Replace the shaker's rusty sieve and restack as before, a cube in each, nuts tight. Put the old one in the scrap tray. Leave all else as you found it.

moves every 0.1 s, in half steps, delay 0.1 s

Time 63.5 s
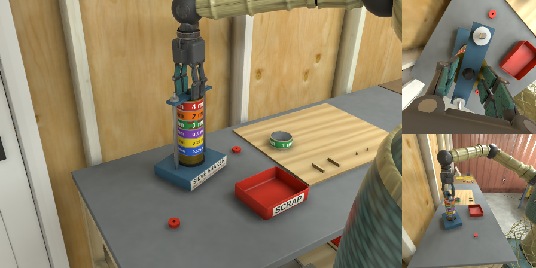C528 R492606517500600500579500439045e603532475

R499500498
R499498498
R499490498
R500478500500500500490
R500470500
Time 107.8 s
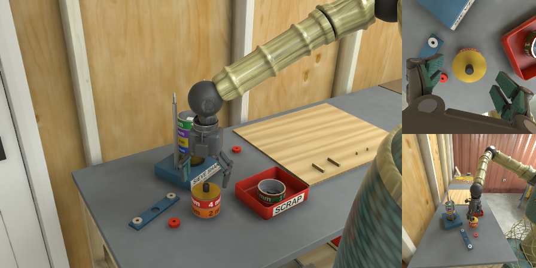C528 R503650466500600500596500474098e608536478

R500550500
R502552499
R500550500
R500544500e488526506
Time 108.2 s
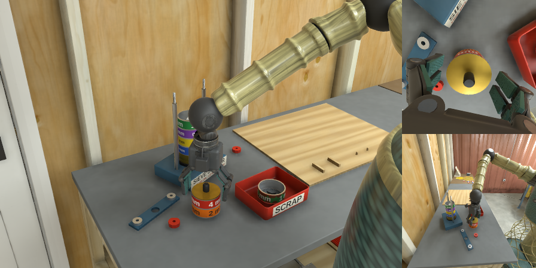C528 R503661467500600500596500474098e605541479

R500538500e492524506
R501522502
R500506500
hold
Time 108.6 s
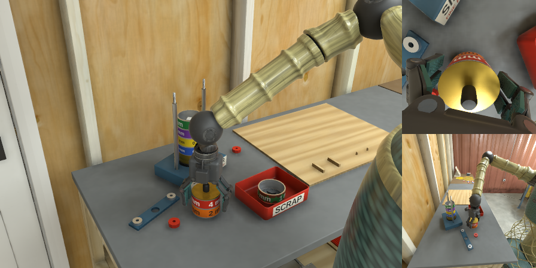C528 R503669467500600500596500474098e603546480

hold
R500500500500500500474
hold
hold
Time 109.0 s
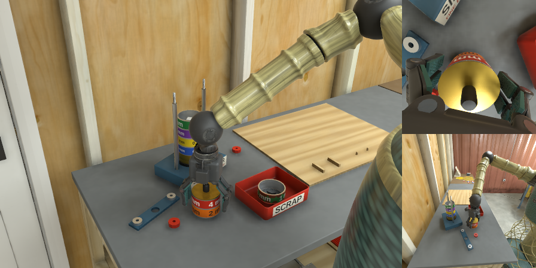C528 R503669467500600500596500474098e603546480

hold
hold
hold
R499496498500500500493
R499480498500500500504
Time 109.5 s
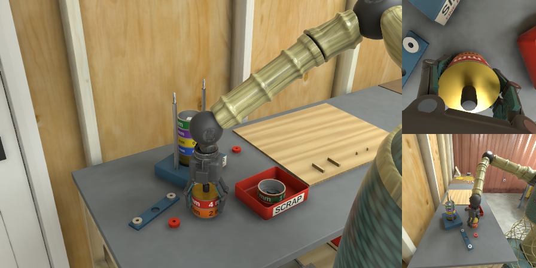C528 R503669467500600500596500474076e603546480

R500460500
R500432500e523466492
R501410502e528458490
R504396507e534452487
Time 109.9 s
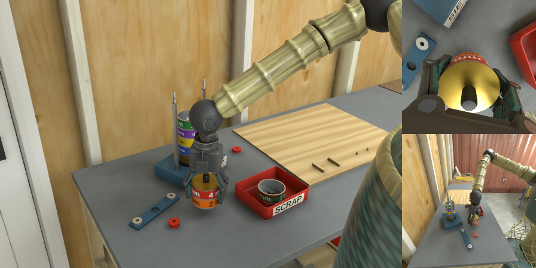C528 R503659467500600500596500474076e605541479

R506392511e537452485
R508392516e539454484
R510396524e542458485
R517400536e543466487
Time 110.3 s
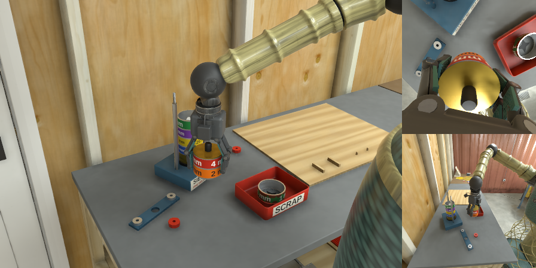C528 R505636470500600500597500474076e613531476

R523406549e548472488
R533422564e551484494
R538442577e549494499
R535466588e536506504
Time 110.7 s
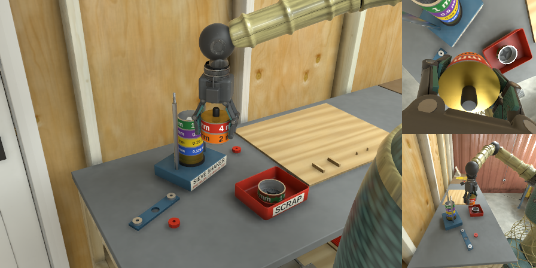C528 R511617482500600500597500474076e624525474

R520484594e515516508
R481496589e474524511
R442500580e434524512
R419500570e413524507
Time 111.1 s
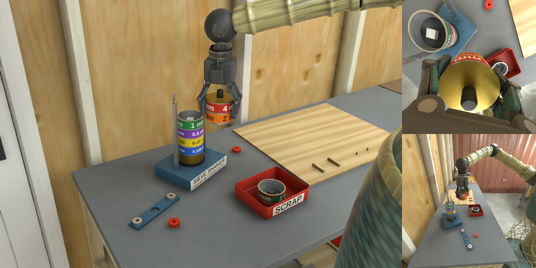C528 R511614501500600499597500474076e627528476

R416500560e410526504
R432500547e426522501
R450500538e442520501
R466506525
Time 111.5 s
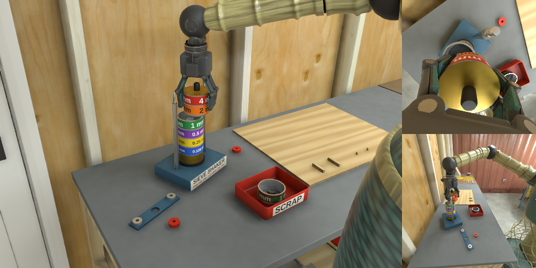C528 R496614514500600499597499474076e609534477

R476512515
R487510505
hold
hold
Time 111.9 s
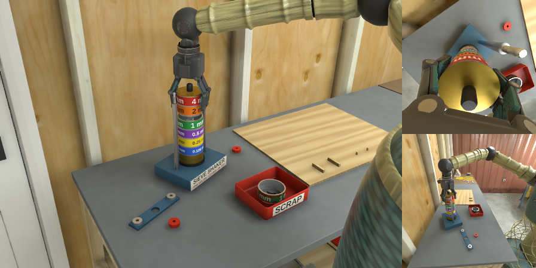C528 R491617517500600500597500474076e603537477

hold
hold
R499502498
R499504498
R499506498
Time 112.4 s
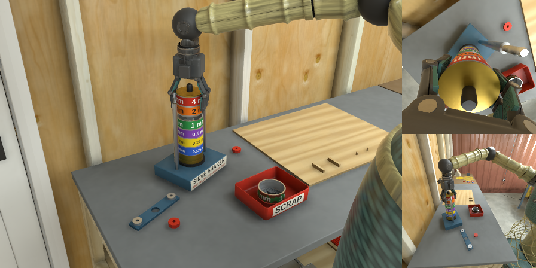C528 R491617517500600500597500474076e603537477

R500506500
R502508499
R501506497
R499506498
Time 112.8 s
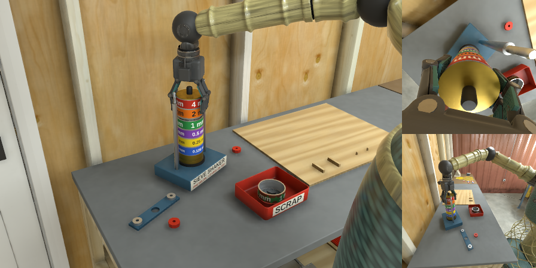C528 R491619517500600500597500474076e603538477

R500506500
R500506500
R500506500
hold
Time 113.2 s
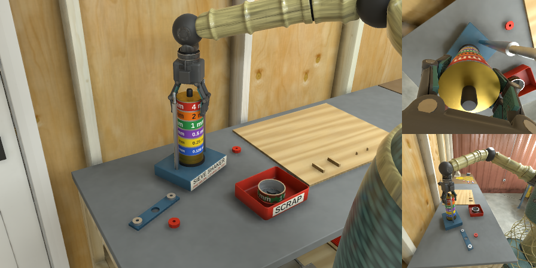C528 R491620517500600500597500474076e603538478

R500498500
hold
hold
hold
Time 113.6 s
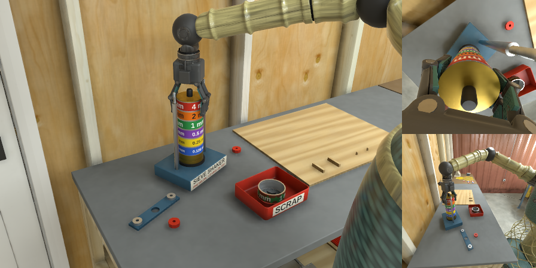C528 R492620517500600500597500474076e603538478

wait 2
R499498498500500500521
hold
R500496500
R500494500
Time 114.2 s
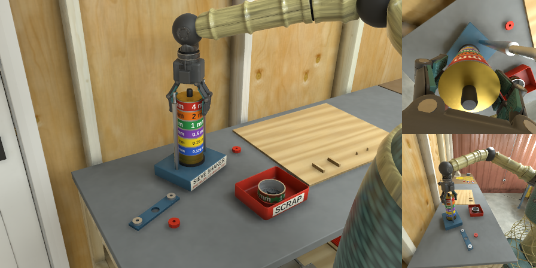C528 R491620517500600500597500474096e602538478

R500478500
R499458498
R501436497
R501426497e503472489
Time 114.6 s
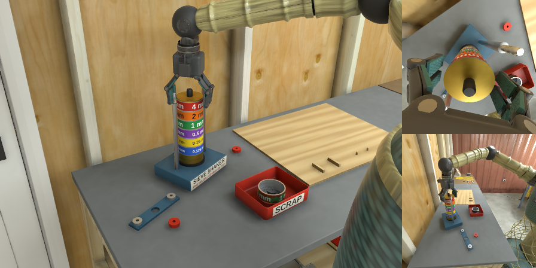C528 R491614517500600500597500474097e603536477

R502432499e506476490
R506456495e507482492
R516474487e520482494
R529486478e535482498
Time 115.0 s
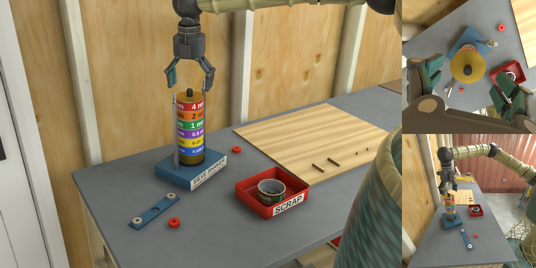C528 R493601516500600500597500474097e604530474

R548494462500504500500e555478498
R563498449500506500500e575474497
R576498438500508500500e587472493
R576498429500510500500e587472489
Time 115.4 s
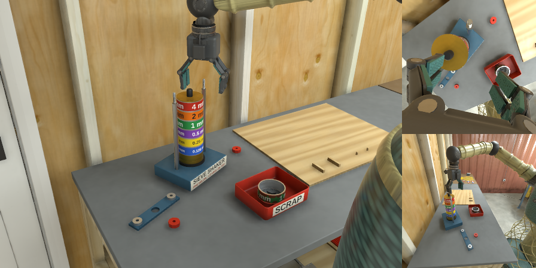C528 R504600507500600501596501471097e616525474

R536498422499510498500e545476488
R487500419497510499500
R436506425497510499500
R407512434499510498500
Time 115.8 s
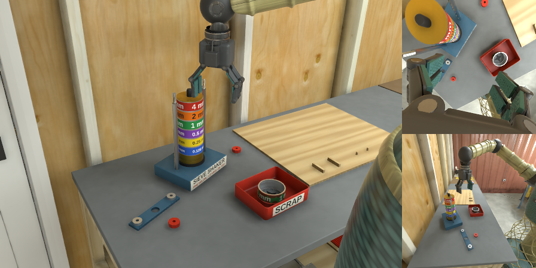C528 R508600491499600501593501464097e626519471

R395520438499510498500e397498489
R398534438500512500500e398510490
R406550445500512500500e404518489
R415566450499510503500e407524490
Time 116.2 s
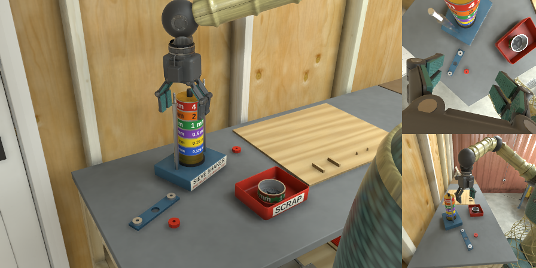C528 R487606477501600501590500456097e605518468

R425584456499510503500e416532494
R439596462501512502500e425540499
R455608474501512502500e436548502
R467616481501510502500e446552504
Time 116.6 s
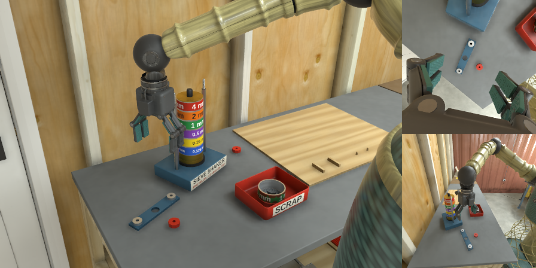C528 R470628467501600500585499447097e582528466

R480618488501510502500e456554507
R490620494501512502500e463556511
R498614496499510503500
R503600501500508500500
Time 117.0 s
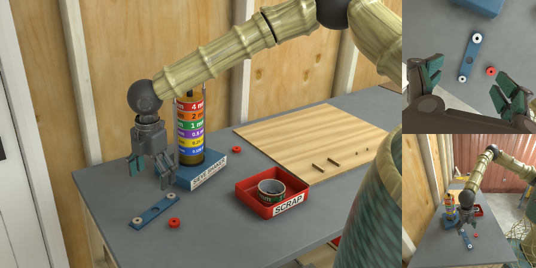C528 R467651466501600500581500441097e575537467

R503572501500506500500
R500548500
R500524500e498516505
hold
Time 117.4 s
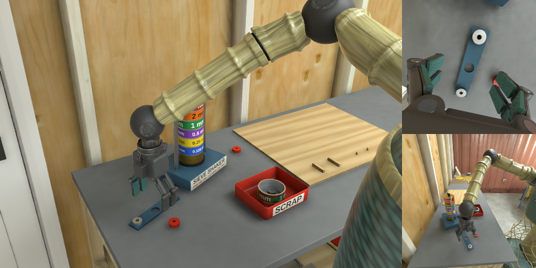C528 R467665466501600500579499438097e570545468

hold
hold
R500514500500500500460
R500528500500500500460
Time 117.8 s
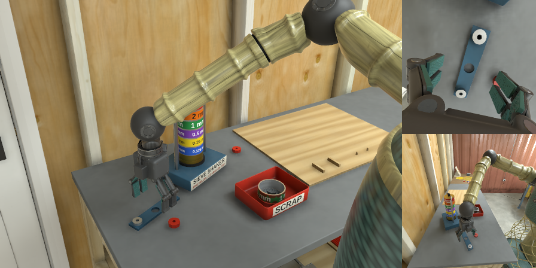C528 R467666466500600500579500438097e570546469

R502534499500500500460
R500528500500500500476
R499516498
hold
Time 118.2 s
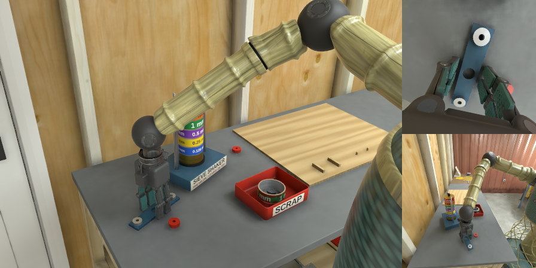C528 R467672466500600500579500438049e568549469

hold
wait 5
R503500501
hold
hold
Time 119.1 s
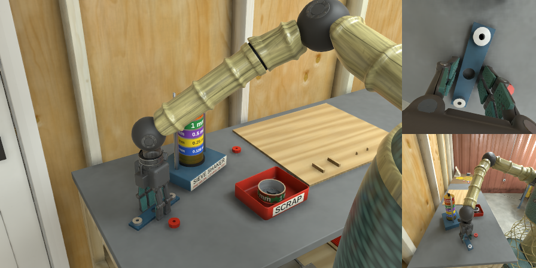C528 R468673466500600500579500438049e568549469

hold
R500498500500500500479
hold
hold
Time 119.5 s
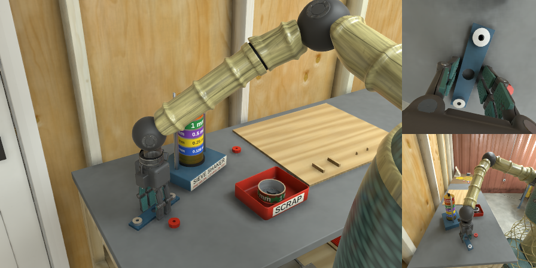C528 R468672466500600500579500438042e568549469

hold
R499500498
hold
R500494500500500500490
R500480500e507492501
R500462500e513482500
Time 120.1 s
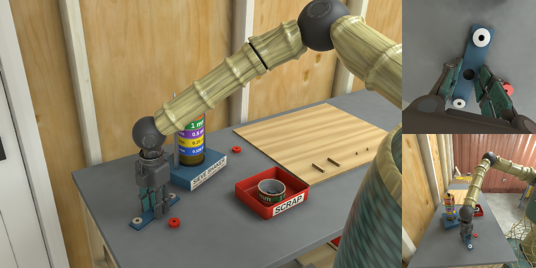C528 R468672466500600500579500438036e568549469

R500448500e514472497
R499440498e516468496
R500436500e516468496
R500438500e515468494
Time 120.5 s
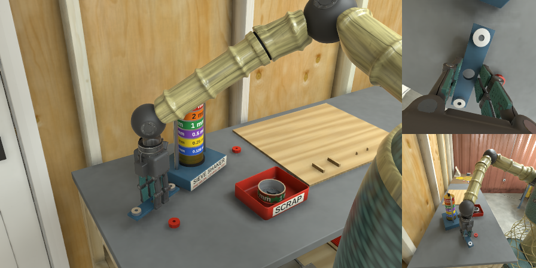C528 R468662466500600500579500438036e571544469

R498436501e517466493
R499434498e516466492
R499436498e516468492
R500436500e514470493
